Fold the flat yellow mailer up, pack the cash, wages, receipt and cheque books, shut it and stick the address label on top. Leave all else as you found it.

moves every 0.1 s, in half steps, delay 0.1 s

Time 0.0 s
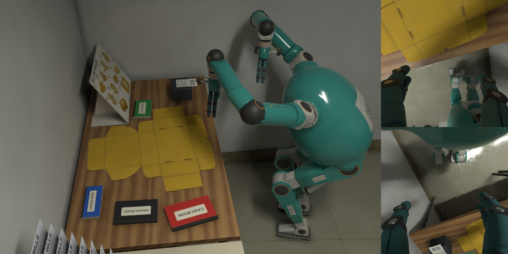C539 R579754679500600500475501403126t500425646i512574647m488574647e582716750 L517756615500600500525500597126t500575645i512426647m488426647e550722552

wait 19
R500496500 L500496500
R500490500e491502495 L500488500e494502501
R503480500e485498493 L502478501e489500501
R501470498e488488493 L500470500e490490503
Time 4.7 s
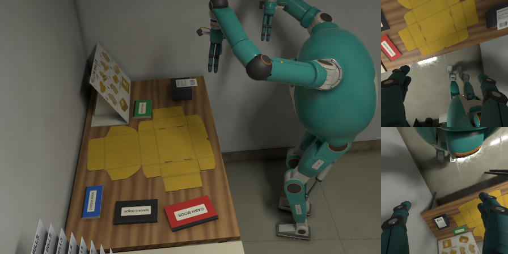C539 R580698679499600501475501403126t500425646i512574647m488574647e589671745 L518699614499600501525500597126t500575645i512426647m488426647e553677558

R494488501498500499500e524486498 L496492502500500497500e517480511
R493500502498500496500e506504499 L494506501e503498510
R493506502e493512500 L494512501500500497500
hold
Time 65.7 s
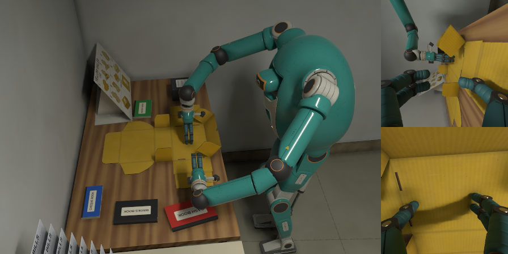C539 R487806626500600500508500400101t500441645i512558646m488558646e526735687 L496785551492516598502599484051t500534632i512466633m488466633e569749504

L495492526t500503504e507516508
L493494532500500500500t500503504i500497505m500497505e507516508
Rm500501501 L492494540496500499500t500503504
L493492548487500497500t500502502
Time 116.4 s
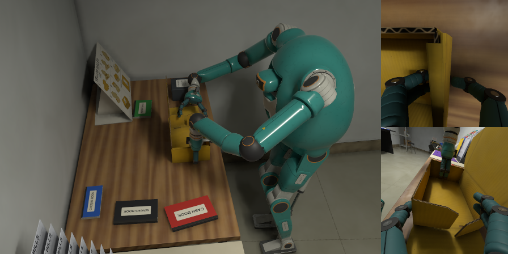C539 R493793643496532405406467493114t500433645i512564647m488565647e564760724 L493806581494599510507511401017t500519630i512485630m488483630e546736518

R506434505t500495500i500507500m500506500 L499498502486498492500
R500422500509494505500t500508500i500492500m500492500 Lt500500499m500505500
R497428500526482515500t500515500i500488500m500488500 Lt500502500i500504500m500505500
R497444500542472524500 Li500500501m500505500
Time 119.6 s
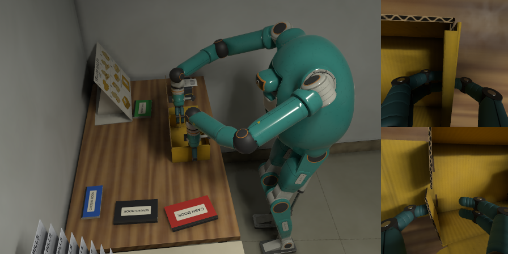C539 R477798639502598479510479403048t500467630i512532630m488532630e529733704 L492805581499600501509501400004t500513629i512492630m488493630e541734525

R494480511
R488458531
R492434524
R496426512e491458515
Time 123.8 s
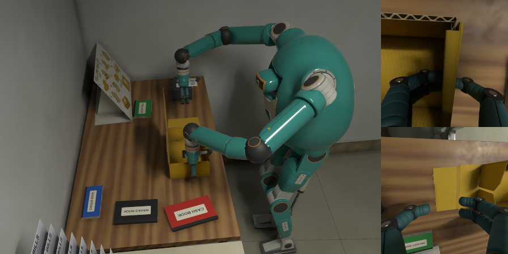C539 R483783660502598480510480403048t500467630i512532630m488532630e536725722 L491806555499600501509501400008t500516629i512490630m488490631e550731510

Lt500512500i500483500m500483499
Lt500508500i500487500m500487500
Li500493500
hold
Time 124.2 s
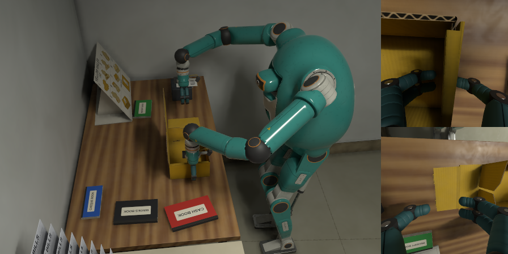C539 R483783660502598480510480403048t500467630i512532630m488532630e536725722 L491806554499600501509501400035t500527629i512475630m488475630e550731510

hold
R500500500
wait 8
L502494501496500499500
L506484502491500498500
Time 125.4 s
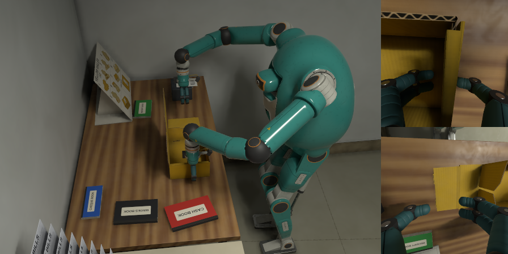C539 R483783660502598480510480403048t500467630i512532630m488532630e536725722 L492806554499600500509500400036t500527629i512474630m488474630e549731510

L503468502493500500500
R500502500 L500454500494500501500
R502516501 L497438500496500499500
R500536503 L496426502
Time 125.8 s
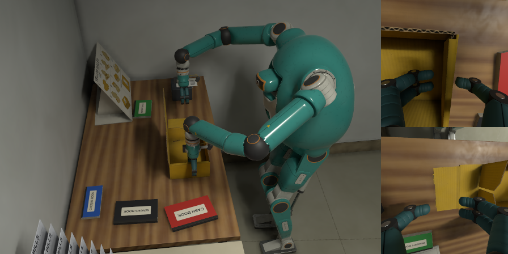C539 R483784660502598480510480403048t500467630i512532630m488532630e536725722 L492796555499600495509495400036t500527629i512474630m488474630e548726510

R502558504 L492430527498500499500
R503570502498502499500 L491448554497500500500
R504568505 L491476584
R502554504 L490500598
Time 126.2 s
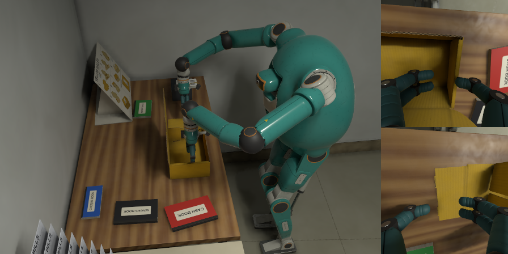C539 R483797661503598479509479403048t500467630i512532630m488532630e538732721 L490785566499600494509494401036t500527629i512474630m488474630e542722516

R502532501 L495534579
L497568543
R500500500 L498580516
L499574504
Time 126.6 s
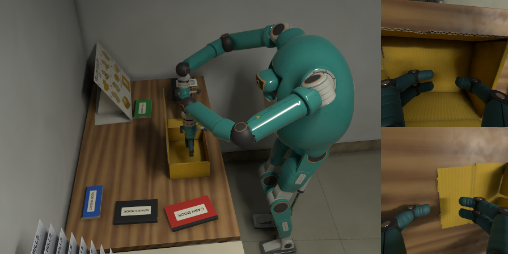C539 R483802661503598479509479403048t500467630i512532630m488532630e539734720 L489797577500600493509493401036t500527629i512474630m488474630e539729526

L499560502e504522511
L500548500
L499536502
L500532500
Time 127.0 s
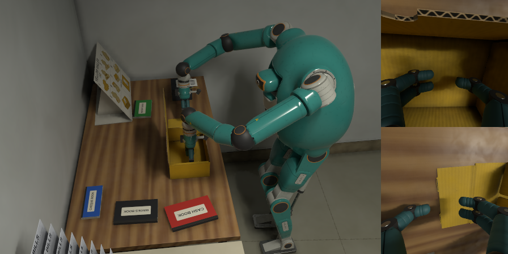C539 R483802661502598479509479403048t500467630i512532630m488532630e539734720 L489808577500600494509494401036t500527629i512474630m488474630e540734529

L500518500
hold
L500502500
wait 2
L500506500
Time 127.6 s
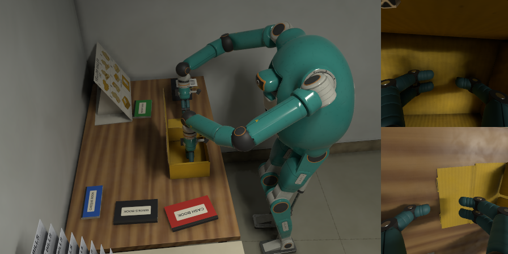C539 R483802661502598479509479403048t500467630i512532630m488532630e539734720 L489810577499600494508494401036t500527629i512474630m488474630e540735529

L500512500
L501516498i500499501m500500501
L501520498i500498502m500499502
L500524497i500498503
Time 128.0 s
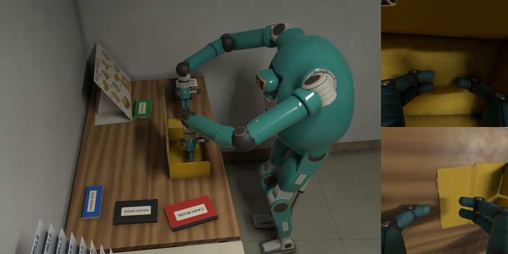C539 R484802661502598479509479403048t500467630i512532630m488532630e539734720 L489811578499600495508495400034t500527629i512476628m488476628e540735530

L501528496i500497504
Li500496505m500497504
Li500495505m500496504
Lt500499501i500494506m500495505
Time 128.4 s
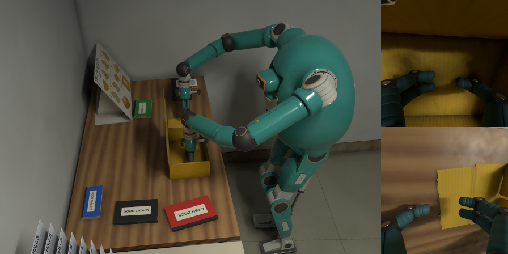C539 R484802661503598479509479403048t500467630i512532630m488532630e539734720 L489811578499600495508496400034t500528628i512477628m488477628e540736530

Lt500499502i500493507m500494506
R494498498
R496512489502502501500 L501530496i500492507m500493506
R498530476 Li500492507m500493506
R499534479 L501532496i500491508m500492507
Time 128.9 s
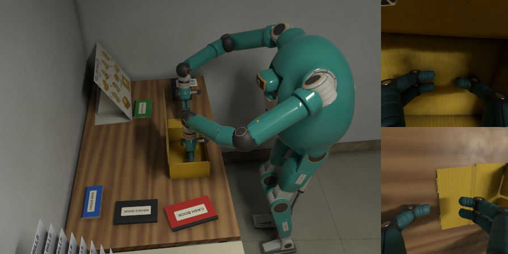C539 R484804659502598480508480402048t500467630i512532630m488532630e538736718 L489811578499600496508496400033t500527629i512477628m488476629e540736529

R496526492 Li500490508
R496518499 L501530496m500491507
R496510499 Li500489508m500490507
Lt500500502i500488508
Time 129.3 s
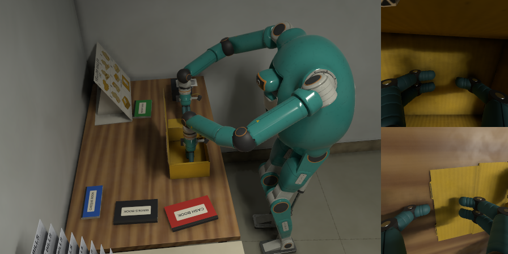C539 R484809658502598480508480402048t500467630i512532630m488532630e538738717 L489810578499600496508496400033t500527629i512477629m488476629e540736529

R497504498 L501530496i500487508m500489507
R496504495
R497502490 Lt500500501i500486508m500488507
R498502486
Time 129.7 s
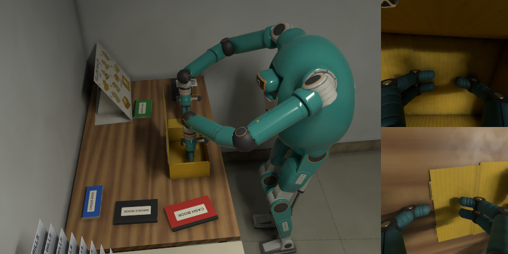C539 R484809657502598480508480402048t500467629i512532630m488532630e538738716 L489810578499600496508496400033t500526630i512476630m488476630e540735529

R498504486 Lt500501501i500485508m500488507
R496504489 Lm500487507
R498502493t500500501 Lt500501500i500485508
R496502495497500500500 Lt500502500i500484508
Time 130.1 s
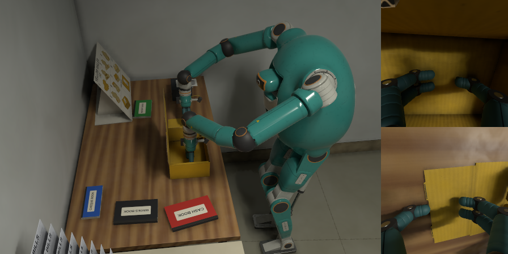C539 R484809655502598480508480402049t500466629i512532630m488532630e538738715 L489810578499600496508496400033t500526630i512476630m488476630e540735529

R496504495 Lm500486507
Li500483508
Li500483508m500485507
Rt500502501 Li500483508
Lt500500499i500482508
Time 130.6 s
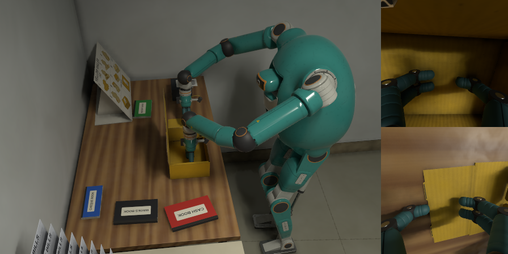C539 R484809655501598480508480402049t500466629i512532630m488532630e538738715 L489810577499600496508496400036t500528630i512475630m488475630e541735529

Lt500499499m500485507
R496502495
R498498493 Li500482508
R496488495488500499500t500503500 Lm500485507
R495476496478500499500
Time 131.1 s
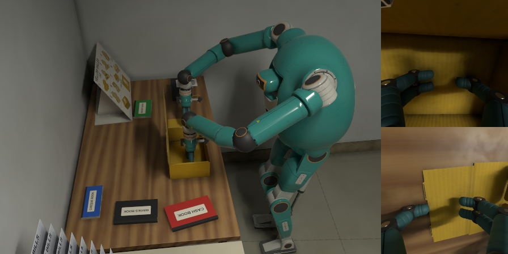C539 R484808655502597477508477403051t500465631i512532630m488532630e538738716 L489810577499600496508496400036t500527629i512474630m488474630e541735529

R497468498470500497500 Li500482508
R497466498465500496500t500505499 Li500481508
R497470498462500496500 Lm500485507
R497474498461500495500
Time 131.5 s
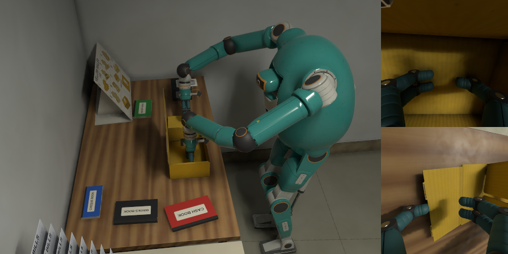C539 R484802655503591459507459409050t500465631i512532630m488532630e542738721 L489810577499600496508496400036t500527629i512474630m488474630e541735529

R497476498460498497500t500505500
R497476498461498498500t500505500 Lm500485507
R497480498462500496500t500505500
R497484498461500495500
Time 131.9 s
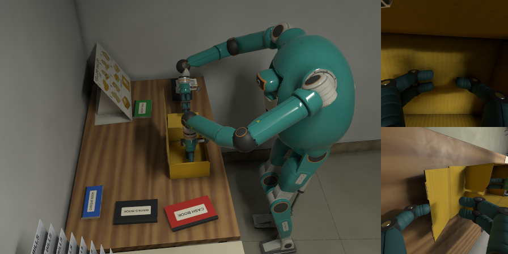C539 R485795655505574433506433426048t500468630i512532630m488532630e548743725 L489810577499600496508496400036t500527629i512474630m488474630e541735529

R497486498461500495500
R497486498461500498500t500502501 Lm500485507
R496490499461500498500
R496494499460500497500t500500501
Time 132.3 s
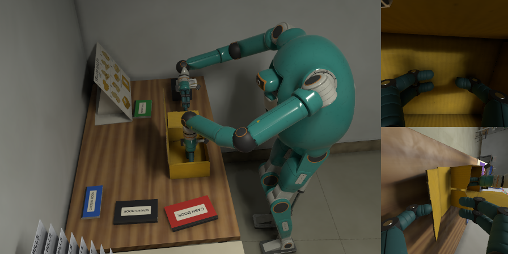C539 R485791655506556417505417445045t500470630i512532630m488532630e551747724 L489810577499600496508496400036t500527629i512474630m488474630e541735529

R496496499461500495500
R496496499462500496500t500498501
R497498498464500498500
R498496493466500499500
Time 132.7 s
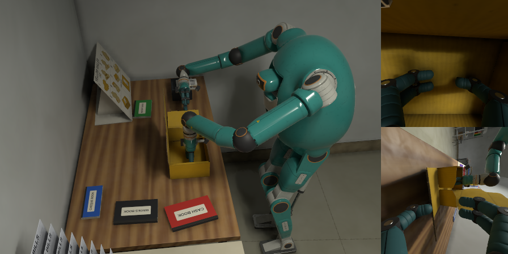C539 R484789656507531405503405469045t500470630i512532630m488532630e552753719 L489810577499600496508496400036t500527629i512474630m488474630e541735529

R499492482477500497500t500497502
R499488469488498499500t500496503i500501502m500501502e498504493
R498486466493498500500t500495505i500502503m500502503e500502497
R499488469494500498500t500494504i500501501m500501501
